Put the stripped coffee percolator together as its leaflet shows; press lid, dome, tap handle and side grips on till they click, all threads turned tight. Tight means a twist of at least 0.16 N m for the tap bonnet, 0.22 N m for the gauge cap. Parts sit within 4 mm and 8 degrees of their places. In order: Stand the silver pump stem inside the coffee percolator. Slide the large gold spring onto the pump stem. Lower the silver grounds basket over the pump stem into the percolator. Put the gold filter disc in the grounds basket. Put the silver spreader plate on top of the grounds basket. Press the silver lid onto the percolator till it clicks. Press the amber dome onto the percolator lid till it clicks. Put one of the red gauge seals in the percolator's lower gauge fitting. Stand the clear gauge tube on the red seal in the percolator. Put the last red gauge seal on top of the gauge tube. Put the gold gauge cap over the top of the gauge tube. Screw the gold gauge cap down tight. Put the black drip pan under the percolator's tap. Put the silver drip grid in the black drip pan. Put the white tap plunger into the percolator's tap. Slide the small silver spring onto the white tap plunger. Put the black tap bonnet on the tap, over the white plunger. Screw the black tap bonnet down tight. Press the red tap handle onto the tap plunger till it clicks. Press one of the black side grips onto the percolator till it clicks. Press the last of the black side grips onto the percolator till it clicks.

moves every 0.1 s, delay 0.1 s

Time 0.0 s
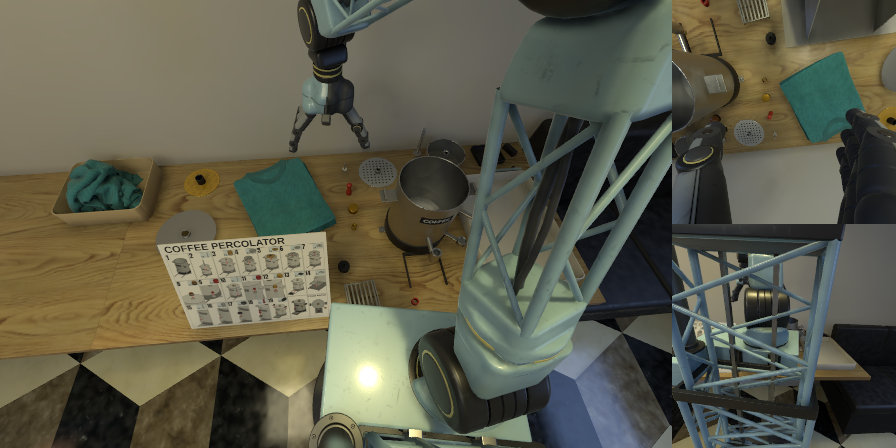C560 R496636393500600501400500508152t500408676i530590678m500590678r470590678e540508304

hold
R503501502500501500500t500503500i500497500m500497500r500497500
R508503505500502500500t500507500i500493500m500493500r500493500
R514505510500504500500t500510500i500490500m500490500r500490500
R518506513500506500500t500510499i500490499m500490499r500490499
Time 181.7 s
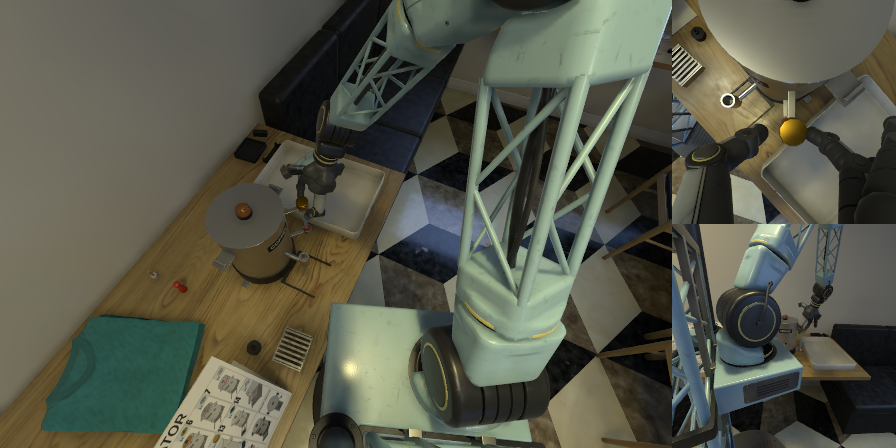C560 R479673368467594491464496593048t500467676i530624657m500539679r470623659e543515320

R505500518m500490498
R491499535m500491498
R483500525m500498500
R483501500m500502501
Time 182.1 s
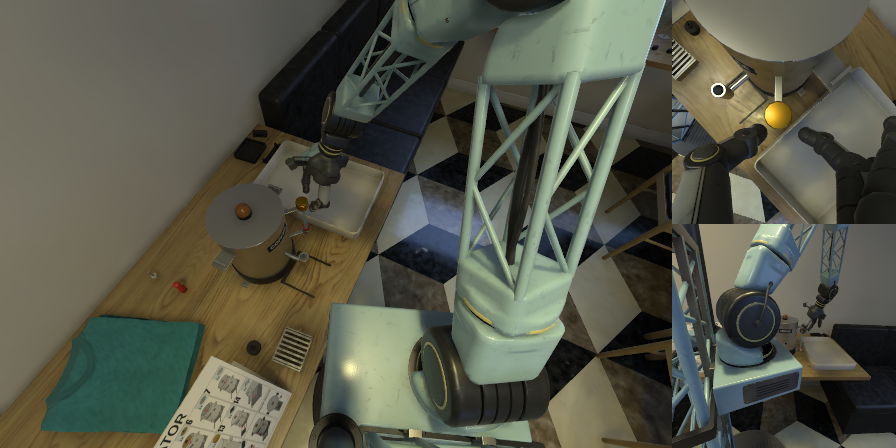C560 R481673377467594491464496593041t500465676i530624657m500529677r470623659e545517323

R481499486m500503501
R475500489t500504500
R474501498t500506500m500502500
R479500500t500508499
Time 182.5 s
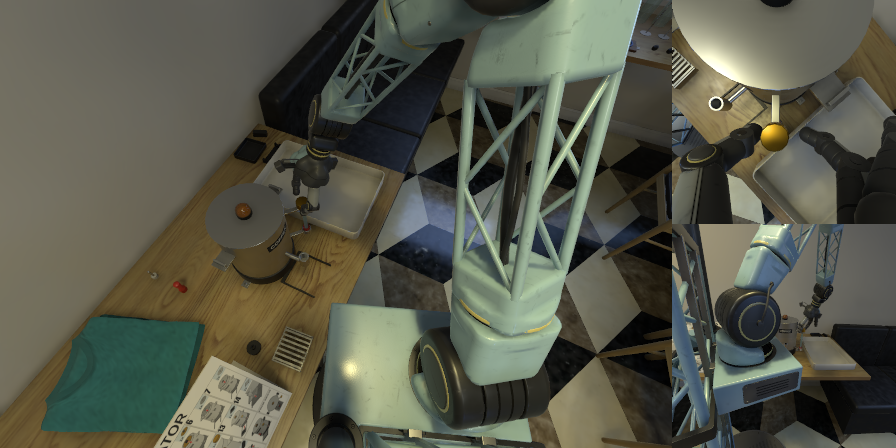C560 R473674373467594491464497593049t500459677i530624657m500531678r470623659e541518324

R495499483t500510499
R512500467t500509499
R520499475t500503499
R518500498t500499500
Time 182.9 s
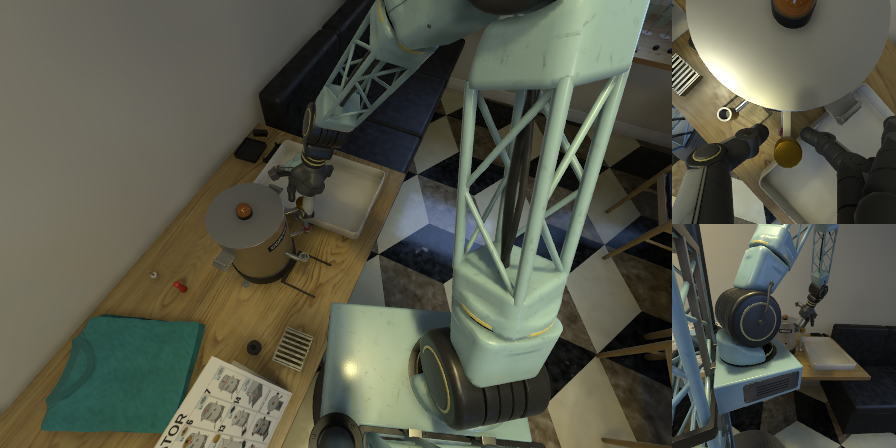C560 R472674367467594491465496593042t500467676i530624657m500533678r470623659e540516320

R517501513t500497500
R521500511m500493499
R524499503m500492498
R521500498m500490498
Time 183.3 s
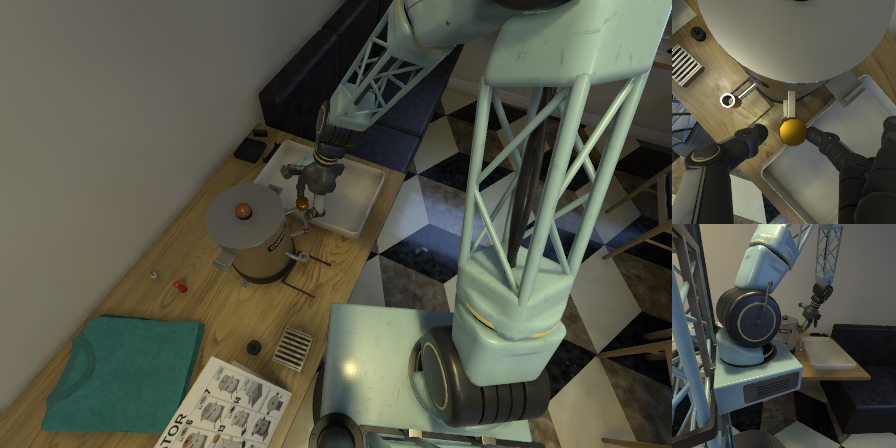C560 R480673369467594491464496593049t500466676i530624657m500539679r470623659e544515320

R513500496m500489498
Rm500491498
Rm500493499
hold
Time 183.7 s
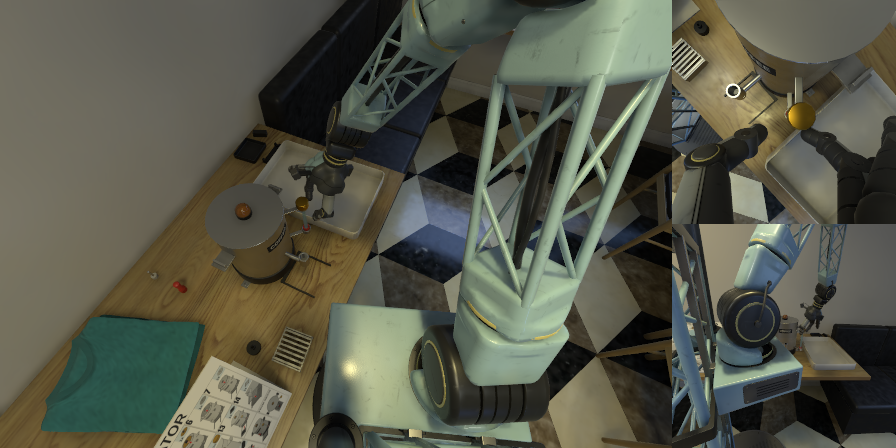C560 R484674368467594492465496594044t500466676i530624657m500533678r470623659e547515319

R498500502
R492500520
R485500536
R483500526500499500500m500499500
